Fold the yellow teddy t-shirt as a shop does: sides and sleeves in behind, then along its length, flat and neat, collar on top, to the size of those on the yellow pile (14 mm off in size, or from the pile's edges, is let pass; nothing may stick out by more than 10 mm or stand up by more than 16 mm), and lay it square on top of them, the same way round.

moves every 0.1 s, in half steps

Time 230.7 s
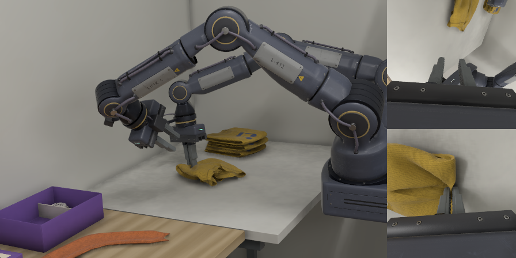C513 R491639720510599491427514567003e560555723 L482600648558562553530424557026e517526609

R503500499
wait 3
R502500501500500500510
R498500503500498500513
R497500505
R497500505500500500521
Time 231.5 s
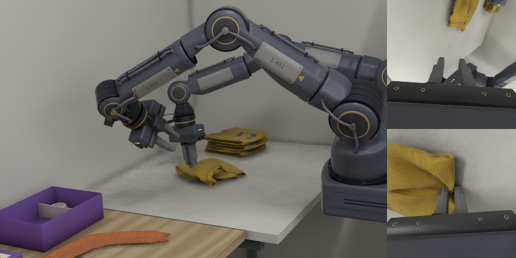C513 R491640721511599491426514566016e559556722 L482601648558562553530424557026e517526609

R497498505
R497498505500500500508
R497498505
R497498505500500500508
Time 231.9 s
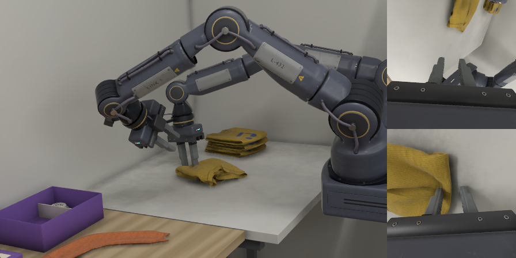C513 R489640722511599491426514566032e558558721 L482600648558562553530424557026e517526609

R495498504
R497498505
R500490504501500503500
R502482501502500504500
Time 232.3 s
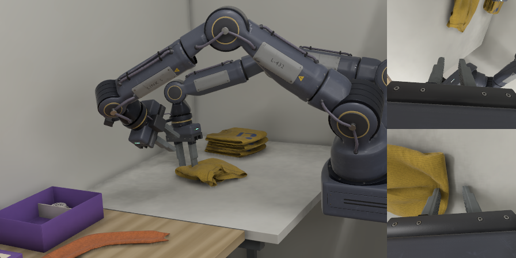C513 R488639723510599491426514566040e558560721 L482601648558562553530424557026e517526609

R502476501502502504500
R503476499502504504503
R503476499502504504500
R503474499502504504500
